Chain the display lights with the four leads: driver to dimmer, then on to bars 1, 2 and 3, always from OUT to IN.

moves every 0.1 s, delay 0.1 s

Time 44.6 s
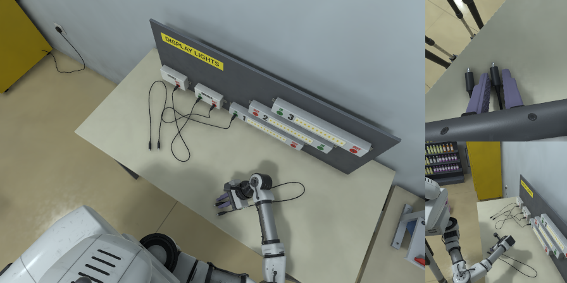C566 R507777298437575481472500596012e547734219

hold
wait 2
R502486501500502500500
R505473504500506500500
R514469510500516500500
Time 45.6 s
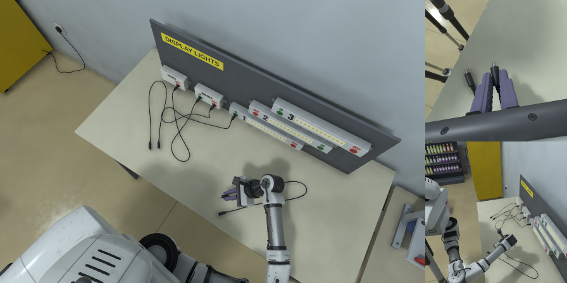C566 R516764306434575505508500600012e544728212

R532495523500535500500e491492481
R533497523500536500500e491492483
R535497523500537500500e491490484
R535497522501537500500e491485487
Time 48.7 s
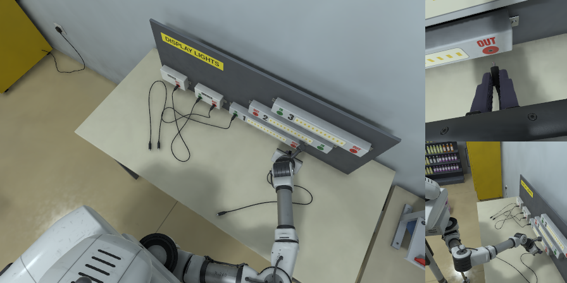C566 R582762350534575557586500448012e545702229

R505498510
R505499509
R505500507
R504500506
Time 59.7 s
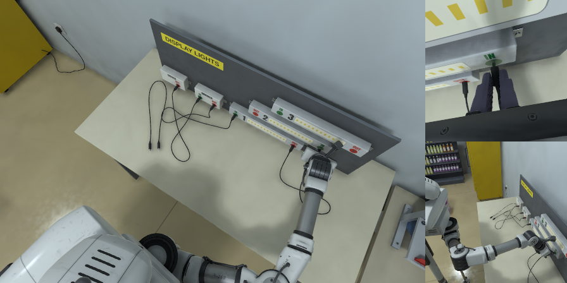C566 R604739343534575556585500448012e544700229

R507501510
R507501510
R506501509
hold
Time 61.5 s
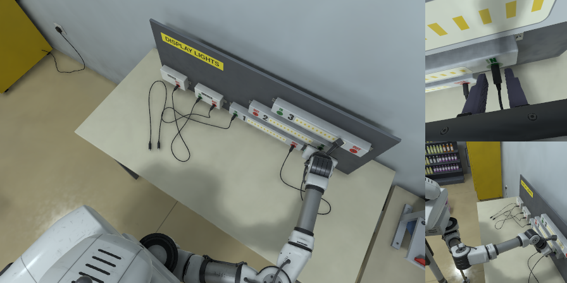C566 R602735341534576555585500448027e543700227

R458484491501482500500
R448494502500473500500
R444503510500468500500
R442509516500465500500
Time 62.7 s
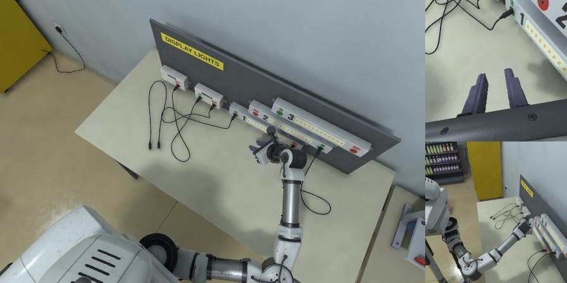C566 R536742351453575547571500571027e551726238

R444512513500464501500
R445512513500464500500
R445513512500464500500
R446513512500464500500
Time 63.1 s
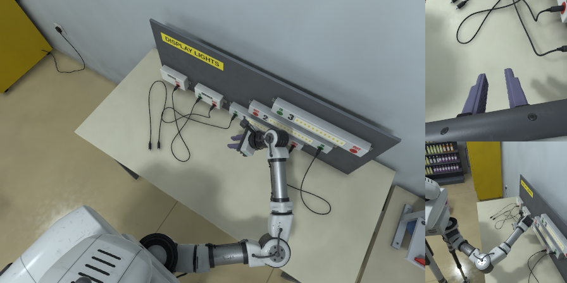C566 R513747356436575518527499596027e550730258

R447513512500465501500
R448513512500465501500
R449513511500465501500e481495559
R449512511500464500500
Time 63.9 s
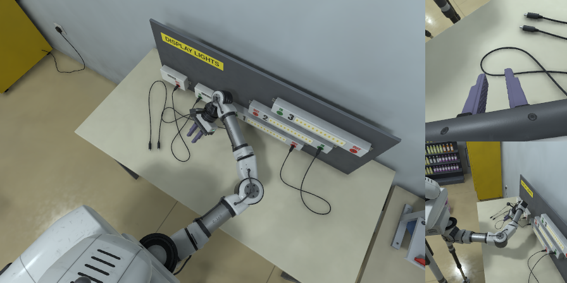C566 R472757365450574454433500574027e528731306

R453513513500465500500
R453513514500464500500e435437545
R454512515500465500500e427436541
R457510517501465500500e418454537
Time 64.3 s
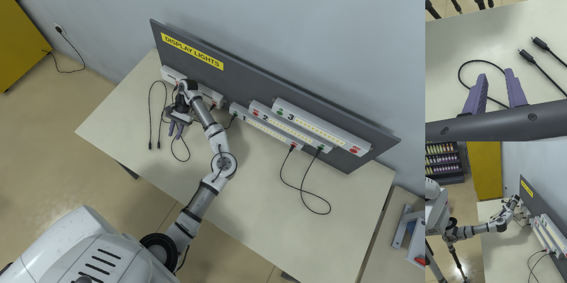C566 R453763369477573435406501534027e504717325

R457511516500466501500e413474531
R467510512500473500500e424479519
R475505510501480500500e437482510
R486503506501489500500e463490503
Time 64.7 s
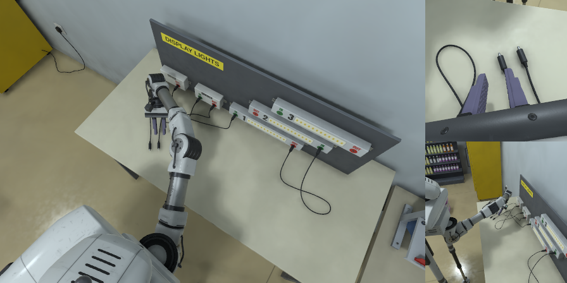C566 R438766374503573431400500495027e472708333

hold
hold
hold
hold
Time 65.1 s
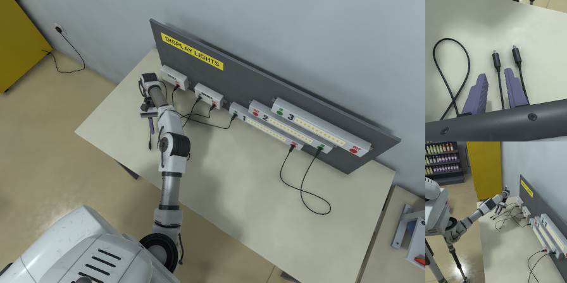C566 R437767375506573432400500492027e469707333

R500507491500499500500
R500513483e520498497
R500517478e527501496
R501517480500499500500e525505497
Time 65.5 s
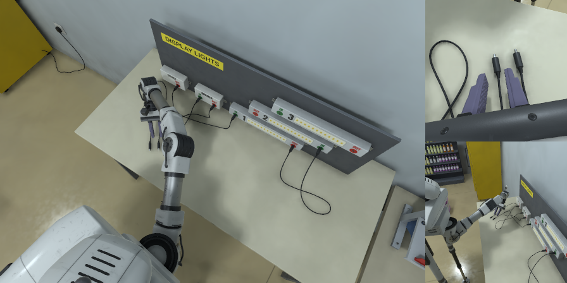C566 R437771369506573432400500491027e475707332

R501516484
R500514489
R500509494
hold
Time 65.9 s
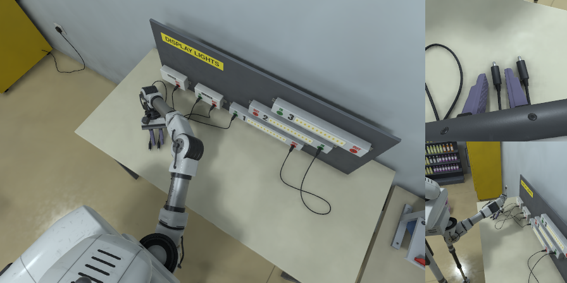C566 R437777364507573432401500490027e480708332

hold
R500500500500500500473
hold
hold
hold
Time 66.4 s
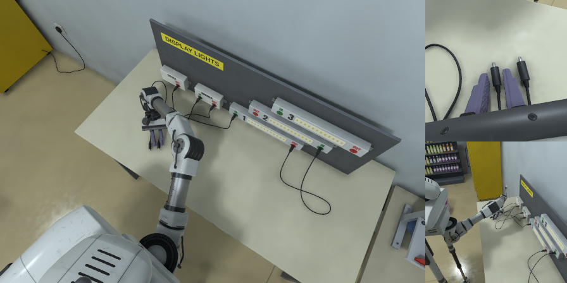C566 R438777364507573432401500490012e480708332

hold
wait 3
R501486500500502500500
R503473500500505500500
R509467499500514500500
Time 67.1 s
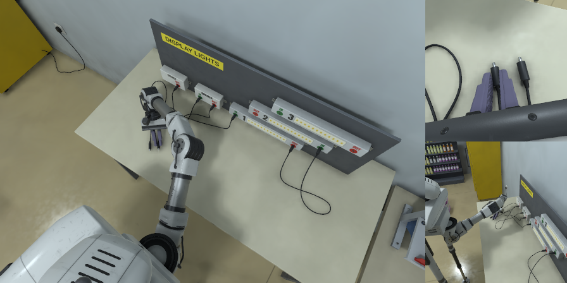C566 R438773364506573432400500491012e482705331

R515471497500524500500
R520476498499530500500e543489479
R521481498499532500500e545492477
R522486499500533501500e549496473
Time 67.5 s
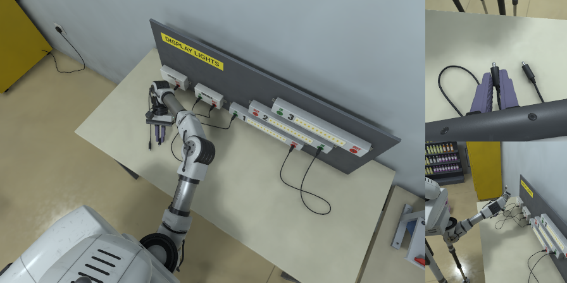C566 R444762364484573434403500524012e497700323

R522488500500534500500e550499469
R523490500500534500500e552507466
R523491501500535500500e552513463
R525491501500535501500e548509458
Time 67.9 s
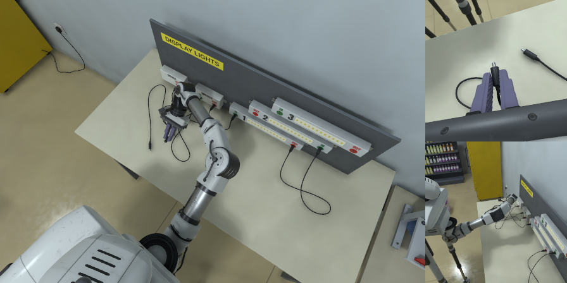C566 R453758364455573448425501566012e518701310

R526490501500535501500e543506455
R526491502500535500500e537502453
R527491503500535500500e533502452
R528491503500535500500e528499450
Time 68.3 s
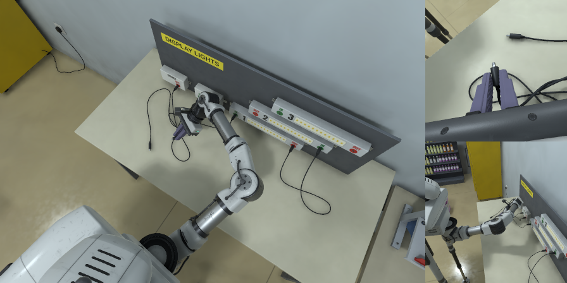C566 R463754365436573476465500594012e534703292

R528491502500535500500e522494450
R529491502500535500500e518495450
R529490503500535500500e516498451
R531491503500535500500e512498453
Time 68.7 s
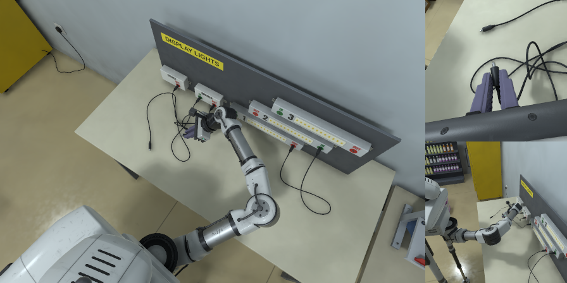C566 R475750366432573509514500599012e542701272

R531491502500535500500e508495455
R532491502500535500500e504492457
R532490501500535500500e501491461
R533491501500535500500e498489465
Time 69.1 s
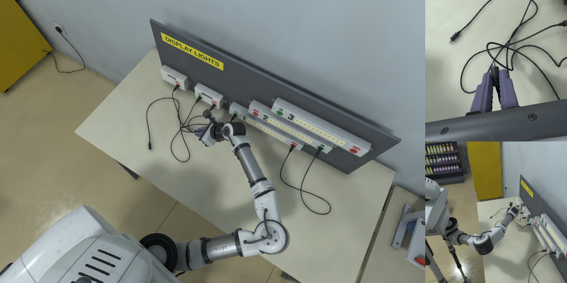C566 R487747367445573541559500581012e545699255

R534491501500535500500e496487469
R534491500500535500500e493483474
R534491499500535500500e490479479
R534492499500535500500e489479485
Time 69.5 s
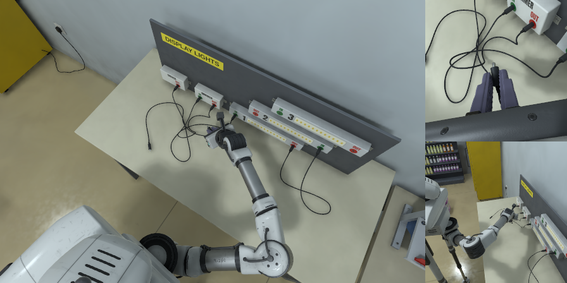C566 R499744368467573560587500549012e544695246

R535492500500534500500e491484492
R535492501500533500500e496493498
R536493501500532500500e501502504
R536494502500531500500e505508510
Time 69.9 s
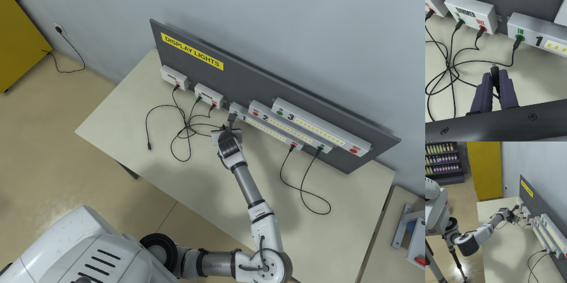C566 R515740368501573569600500499012e541689242

R537495504500529500500e507512515
R539497508500527500500e508516521
R539500511500524500500e509521525
R534502514500518500500e509523525
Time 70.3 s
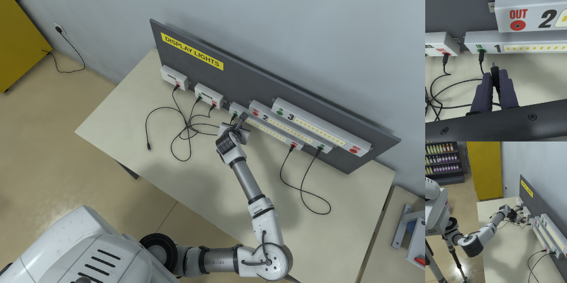C566 R530738371527573563592500460012e544696249

R526504514500510500500e505515520
R514503510500504499500e502507512
R505501504500501499500
hold
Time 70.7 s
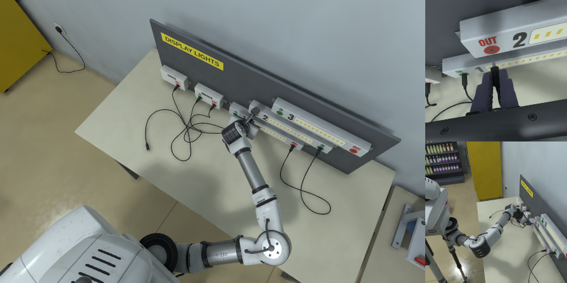C566 R539739376536573559586500448012e545700255

hold
hold
hold
R503500504500501501500
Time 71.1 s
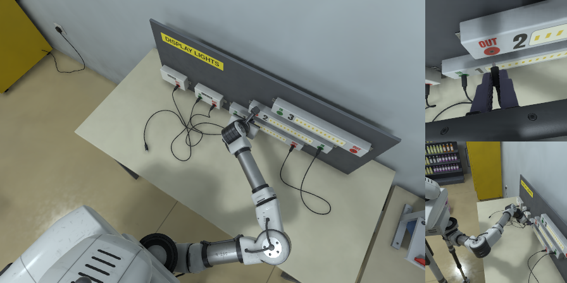C566 R539739376536573559586500448012e545700255

R505500508
R506500509
R504500508
R504500507
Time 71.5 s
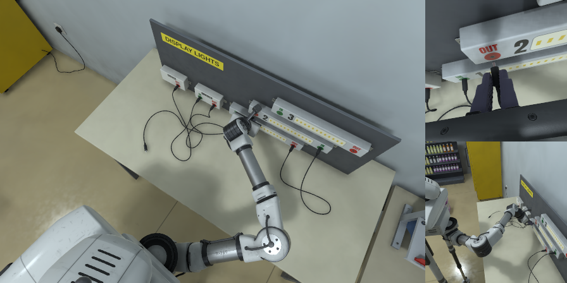C566 R540739378536573558585500448012e545700257

R504500506
R505500507
R505500507
R506501509
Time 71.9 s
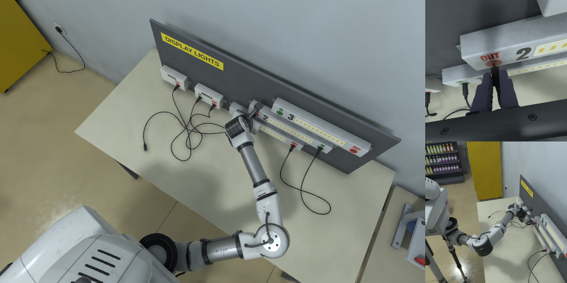C566 R542739381535573558585500448012e545701260

R507501510
R506501509
hold
hold
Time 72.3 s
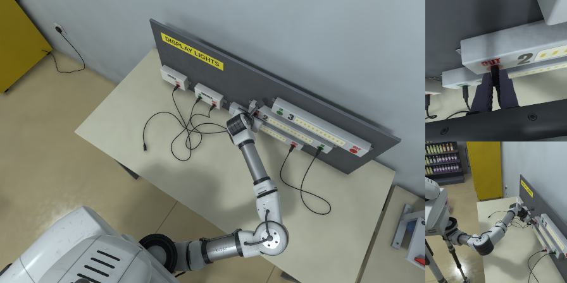C566 R543739382535574557585500448012e545701261

R503500503501500500515
R501500500500500500500
R500500500
R500500500
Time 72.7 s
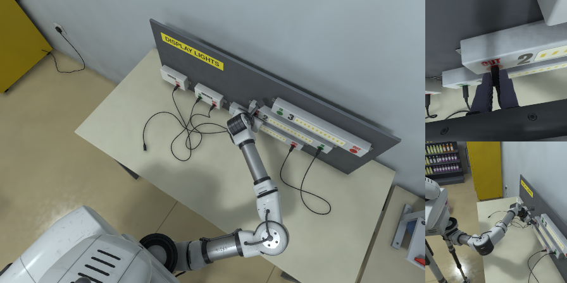C566 R543739382535574557585500448015e545701261

hold
hold
hold
hold
R494490491e500499494
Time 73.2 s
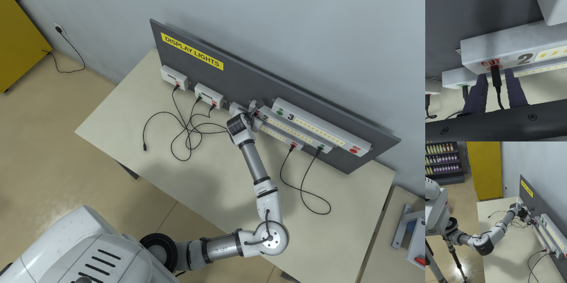C566 R543739382535574557585500448027e545701261

R486481483500498500500e503505488
R474480481500489500500e505509482
R464487486500479501500e506513482
R458496493500471500500
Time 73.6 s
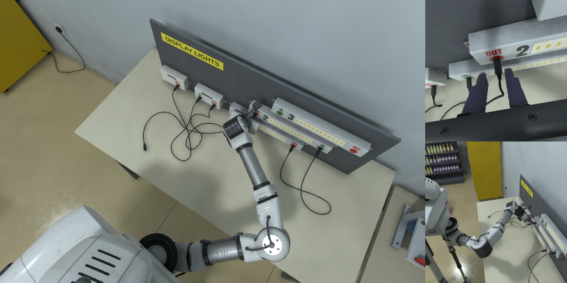C566 R536733376529574560590500456027e547704254

R456502498500468500500
R456508501500466500500e506522496
R456510502500465501500e505523502
R456511503500464501500
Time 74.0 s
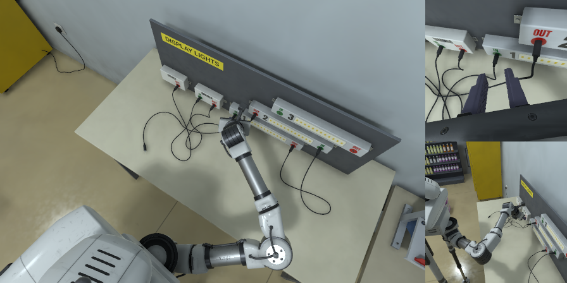C566 R518734374500574567600500499027e549712252

R456512503501463501500
R456513503501463500500
R456513501501463500500
R456513501500463500500
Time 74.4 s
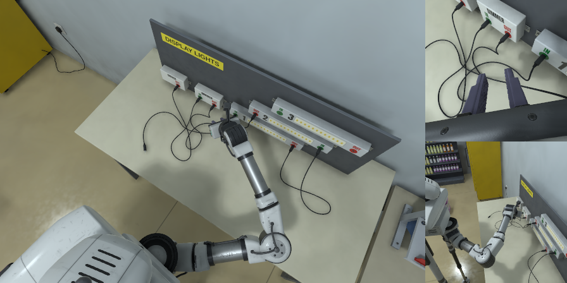C566 R503738375471574561590500543027e550722258

R458513500500463500500
R458513500500463500500
R458513499500463501500
R459513498500463501500
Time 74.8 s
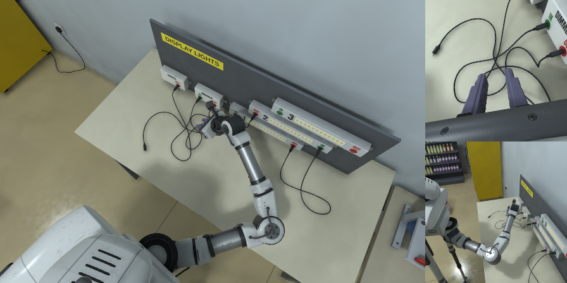C566 R483744374442573535552500585027e546734276

R460512497501463500500
R461512497501463500500
R462513498500463500500
R462513498500464500500
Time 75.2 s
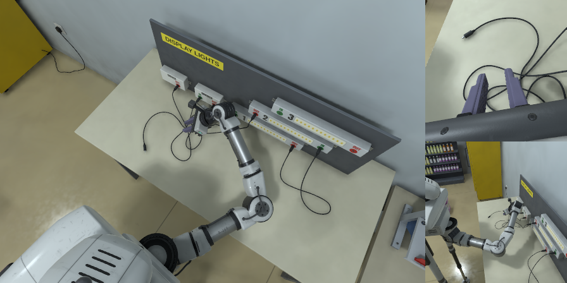C566 R467749373432573502502500600027e537737295

R463513498500464500500
R464513497500464500500
R465513497500463500500e459492544
R466512498500463500500e457479541
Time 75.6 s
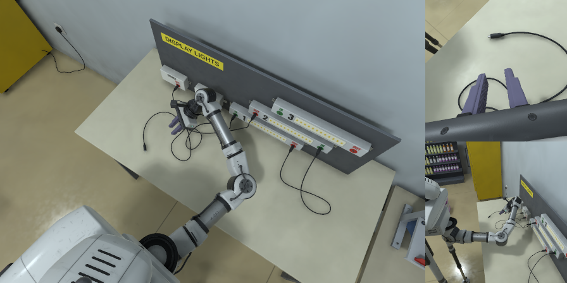C566 R452754371439573468453500588027e521737313

R466512499500463500500
R467512500500464500500
R468513500500464501500
R469513500500464500500
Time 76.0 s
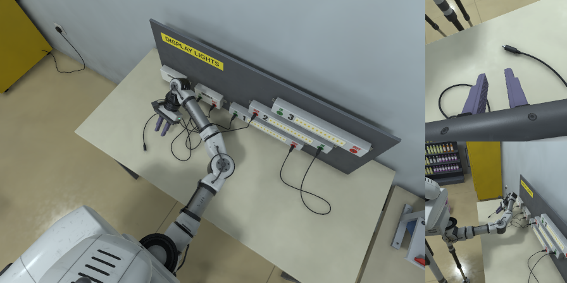C566 R439759371463572442416500554027e500732328

R469513501501464500500e434442522
R471510502501466500500e428441515
R475509503501469501500e426455508
R479510503500474500500e430472503
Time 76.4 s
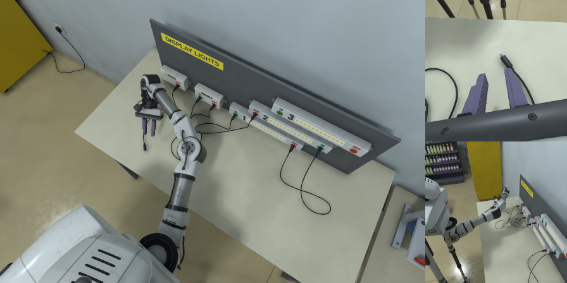C566 R426763371495572431400500507027e472712334

R484508503501479500500e442480499
R490505502501486500500e461489498
hold
R500501501
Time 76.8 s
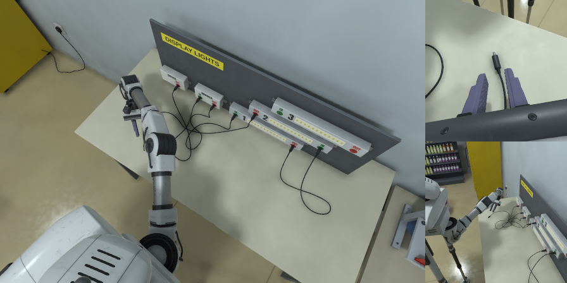C566 R420766372512573432402499481027e455706333

hold
hold
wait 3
R500501500
hold
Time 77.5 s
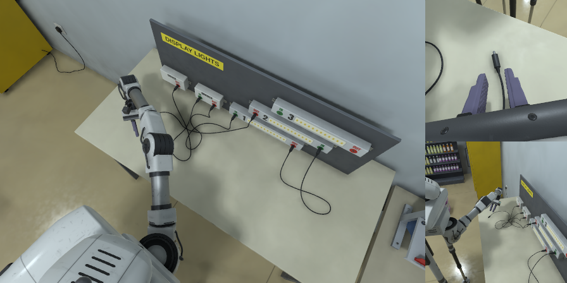C566 R420766372512573433402499482027e455706333

hold
hold
R502507491500498499500
R503514483500497499500e519495499
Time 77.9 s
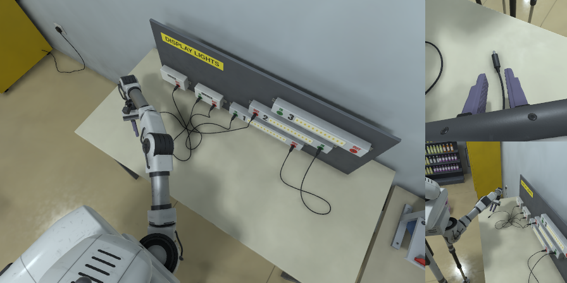C566 R420767371513573433402500481027e455706333

R503517478500497500500e525497500
R503517480500498500500e525502500
R502517484e519506501
R502514489500499500500e515509502
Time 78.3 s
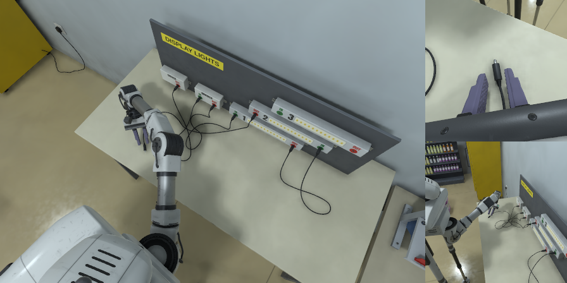C566 R422774363516573433403501477027e465706333

R501509494
hold
hold
R500500500500500500473
hold
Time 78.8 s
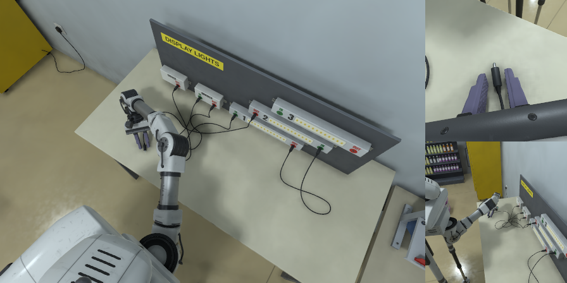C566 R422777361516573433403500477027e467707334

hold
hold
hold
hold
hold
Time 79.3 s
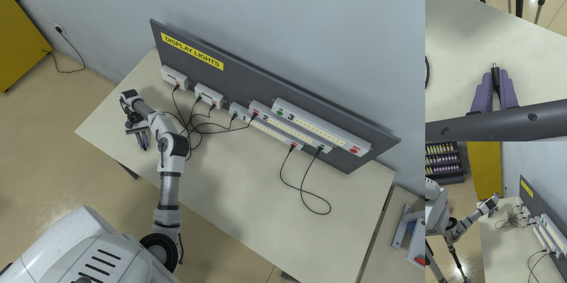C566 R422777361516573433403500477011e467707334

hold
R501486500500502500500
R504472499500505500500e515493496
R513463498500514500500
R523465496499524500500
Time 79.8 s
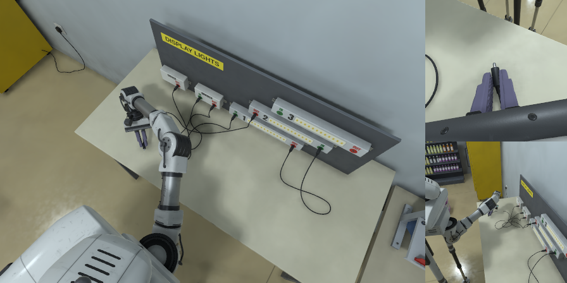C566 R423769361513573433402500481011e469705333

R529469495499531500500e553480480
R531475494500533500500e560486475
R532480495500534501500e564494471
R533482496500535501500e566503467
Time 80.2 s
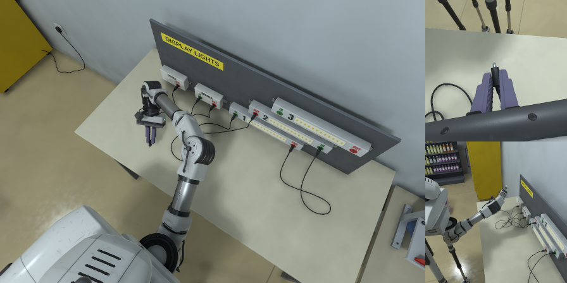C566 R435758359484573433403501523011e490698326

R534483497499536500500e565508462
R535483497499536500500e560508457
R536484498500536500500e556511453
R536484499500536500500e550507448
